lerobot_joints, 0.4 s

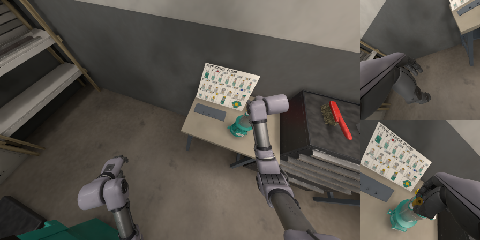R joints 23 26 100 5 -90 34, 554 -473 1062, 2 0 -100, 81 -58 2, 18, tips 15 30 124, 22 62 125, 5 63 125, -12 43 56, -28 40 51. L joints -15 -8 140 -7 -88 -9, 346 262 984, -1 6 -100, -100 2 1, 60, tips 15 -10 125, 24 -84 126, 5 -84 125, -14 -85 122, -36 -84 109. Torso joints 547. Base. Camera 225 -9 1643, 48 -7 -87, -14 -99 0
{"right_j1.pos": 22.5, "right_j2.pos": 26.3, "right_j3.pos": 99.8, "right_j4.pos": 5.3, "right_j5.pos": -90.1, "right_j6.pos": 34.2, "right_grip.pos": 18, "right_thumb_x.pos": 14.7, "right_thumb_y.pos": 30.0, "right_thumb_z.pos": 124.2, "right_index_x.pos": 21.8, "right_index_y.pos": 62.5, "right_index_z.pos": 124.6, "right_middle_x.pos": 5.0, "right_middle_y.pos": 62.7, "right_middle_z.pos": 125.3, "right_ring_x.pos": -11.8, "right_ring_y.pos": 42.9, "right_ring_z.pos": 55.9, "right_little_x.pos": -27.8, "right_little_y.pos": 40.2, "right_little_z.pos": 50.6, "left_j1.pos": -15.0, "left_j2.pos": -7.7, "left_j3.pos": 140.1, "left_j4.pos": -6.7, "left_j5.pos": -88.3, "left_j6.pos": -8.7, "left_grip.pos": 62, "left_thumb_x.pos": 15.2, "left_thumb_y.pos": -9.7, "left_thumb_z.pos": 124.7, "left_index_x.pos": 23.9, "left_index_y.pos": -84.2, "left_index_z.pos": 125.8, "left_middle_x.pos": 5.0, "left_middle_y.pos": -84.2, "left_middle_z.pos": 125.1, "left_ring_x.pos": -14.2, "left_ring_y.pos": -84.8, "left_ring_z.pos": 121.6, "left_little_x.pos": -35.9, "left_little_y.pos": -84.3, "left_little_z.pos": 109.4, "t1.pos": 547.3, "forward.pos": 0.0, "left.pos": 0.0, "turn_left.pos": 0.0}

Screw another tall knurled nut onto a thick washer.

{"right_j1.pos": 22.1, "right_j2.pos": 26.2, "right_j3.pos": 99.5, "right_j4.pos": 5.2, "right_j5.pos": -89.5, "right_j6.pos": 34.3, "right_grip.pos": 3, "right_thumb_x.pos": 16.2, "right_thumb_y.pos": 46.6, "right_thumb_z.pos": 119.0, "right_index_x.pos": 20.9, "right_index_y.pos": 55.4, "right_index_z.pos": 122.3, "right_middle_x.pos": 5.0, "right_middle_y.pos": 54.2, "right_middle_z.pos": 121.7, "right_ring_x.pos": -11.7, "right_ring_y.pos": 43.0, "right_ring_z.pos": 56.0, "right_little_x.pos": -27.6, "right_little_y.pos": 40.3, "right_little_z.pos": 50.5, "left_j1.pos": -15.0, "left_j2.pos": -7.7, "left_j3.pos": 140.0, "left_j4.pos": -6.7, "left_j5.pos": -88.3, "left_j6.pos": -8.7, "left_grip.pos": 62, "left_thumb_x.pos": 15.3, "left_thumb_y.pos": -9.4, "left_thumb_z.pos": 124.7, "left_index_x.pos": 23.6, "left_index_y.pos": -84.4, "left_index_z.pos": 125.8, "left_middle_x.pos": 5.0, "left_middle_y.pos": -84.2, "left_middle_z.pos": 125.1, "left_ring_x.pos": -14.4, "left_ring_y.pos": -84.6, "left_ring_z.pos": 121.6, "left_little_x.pos": -35.5, "left_little_y.pos": -84.4, "left_little_z.pos": 109.4, "t1.pos": 547.4, "forward.pos": 0.2, "left.pos": 0.0, "turn_left.pos": 0.0}
